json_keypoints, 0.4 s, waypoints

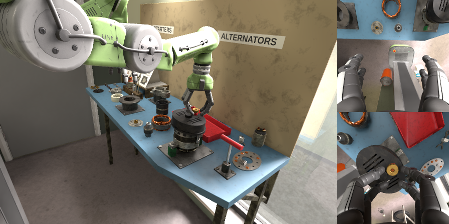R 555 -65 188, 0 0 -100, 81 -58 0, 32, tips 19 -24 147, 18 24 147, -18 19 145, -18 -19 145. L 355 159 299, 0 0 -100, 0 -100 0, 126, tips 18 74 147, 18 -74 147, -18 -74 147, -18 74 147. Base. Camera 68 -541 500, 54 72 -43, 81 -58 4
{"right": {"points": [555.4, -65.1, 308.0, 534.2, -49.9, 188.0, 576.7, -80.1, 188.0], "thumb": [18.8, -24.4, 147.0], "index": [18.4, 23.7, 147.0], "middle": [-18.4, 18.6, 145.4], "ring": [-18.4, -19.0, 145.3]}, "left": {"points": [355.2, 158.6, 418.8, 355.0, 85.6, 298.8, 355.1, 231.7, 298.8], "thumb": [18.4, 74.0, 146.6], "index": [18.4, -74.1, 146.5], "middle": [-18.4, -74.1, 146.5], "ring": [-18.4, 74.1, 146.5]}, "base": [0.0, 0.0, 0.000]}

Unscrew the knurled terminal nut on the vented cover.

{"right": {"points": [550.7, -59.6, 308.7, 536.5, -38.1, 188.7, 564.8, -80.9, 188.7], "thumb": [18.8, -23.9, 147.0], "index": [18.4, 23.2, 147.0], "middle": [-18.4, 23.1, 146.8], "ring": [-18.4, -22.8, 146.8]}, "left": {"points": [355.4, 158.6, 418.7, 355.1, 85.6, 298.7, 355.2, 231.7, 298.7]}, "base": [0.0, 0.1, 0.000]}
